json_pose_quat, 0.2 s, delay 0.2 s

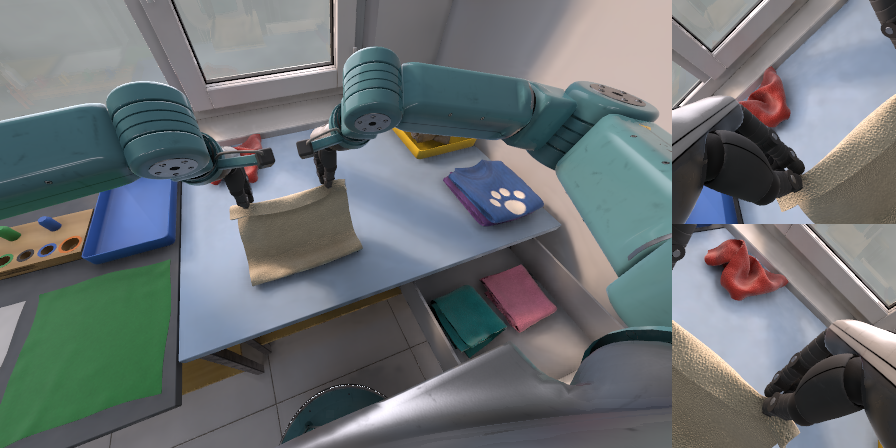R 540 -129 864, -7 5 -100, 100 5 -7, 0, tips 16 39 125, 21 53 126, 4 51 125. L 540 30 864, -7 -5 -100, -100 5 7, 0, tips 13 -41 124, 22 -52 126, 5 -48 124. Base. Head -20 54. Camera 202 -25 1204, 55 -20 -81, -34 -94 0
{"right": {"position": [0.540, -0.129, 0.864], "rotation": [0.045, -0.688, -0.724, 0.007], "gripper": 0.000, "thumb": [0.016, 0.039, 0.125], "index": [0.021, 0.053, 0.126], "middle": [0.004, 0.051, 0.125]}, "left": {"position": [0.540, 0.030, 0.864], "rotation": [0.043, 0.688, -0.724, -0.007], "gripper": 0.000, "thumb": [0.013, -0.041, 0.124], "index": [0.022, -0.052, 0.126], "middle": [0.005, -0.048, 0.124]}, "base": [0.000, 0.000, 0.000], "head": [-0.351, 0.951]}

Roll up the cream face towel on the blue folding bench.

{"right": {"position": [0.580, -0.129, 0.834], "rotation": [0.051, -0.687, -0.724, 0.014], "thumb": [0.016, 0.056, 0.120], "index": [0.020, 0.042, 0.122], "middle": [0.004, 0.048, 0.123]}, "left": {"position": [0.580, 0.031, 0.834], "rotation": [0.049, 0.688, -0.724, -0.016], "thumb": [0.017, -0.054, 0.119], "index": [0.020, -0.040, 0.121], "middle": [0.004, -0.046, 0.123]}}
